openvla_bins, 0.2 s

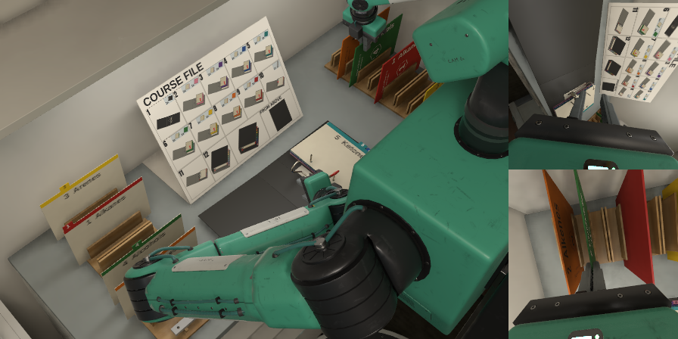R 305 -343 1640, 18 44 88, 71 56 -43, 2. L 113 44 1322, -27 -19 94, -34 -90 -28, 28. Base. Camera 2086, 0 -61 -79

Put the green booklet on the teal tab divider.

128 123 122 128 128 129 0 128 128 128 128 128 128 66 128 128 128
